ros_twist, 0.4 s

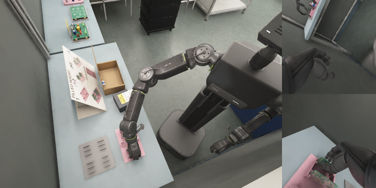R 592 -196 917, 3 9 -100, 51 85 9, 15, tips 13 25 104, 18 52 106, 4 51 105, -10 52 102, -23 51 92. L 224 187 818, 10 26 -96, -81 58 7, 28, tips 12 -19 105, 19 -59 105, 6 -60 105, -8 -33 55, -18 -33 50. Base. Camera 728 -132 1839, -43 -28 -86, -63 77 7

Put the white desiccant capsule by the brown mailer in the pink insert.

right_twist: {linear: {x: -0.001, y: 0.000, z: 0.060}, angular: {x: 0.01, y: -0.01, z: 0.00}}
right_gripper: {position: 0.014}
right_thumb: {thumb_x: 0.000, thumb_y: 0.003, thumb_z: 0.000}
right_index: {index_x: 0.000, index_y: -0.006, index_z: -0.001}
right_middle: {middle_x: 0.000, middle_y: 0.000, middle_z: 0.000}
right_ring: {ring_x: -0.003, ring_y: -0.001, ring_z: 0.000}
right_little: {little_x: 0.000, little_y: 0.008, little_z: 0.000}
left_twist: {linear: {x: 0.000, y: 0.000, z: 0.000}, angular: {x: 0.00, y: 0.00, z: 0.00}}
left_gripper: {position: 0.027}
left_thumb: {thumb_x: 0.000, thumb_y: 0.000, thumb_z: 0.000}
left_index: {index_x: 0.000, index_y: 0.000, index_z: 0.000}
left_middle: {middle_x: 0.000, middle_y: 0.000, middle_z: 0.000}
left_ring: {ring_x: 0.000, ring_y: 0.000, ring_z: 0.000}
left_little: {little_x: 0.000, little_y: 0.000, little_z: 0.000}
cmd_vel: {linear: {x: 0.000, y: 0.000}, angular: {z: 0.000}}
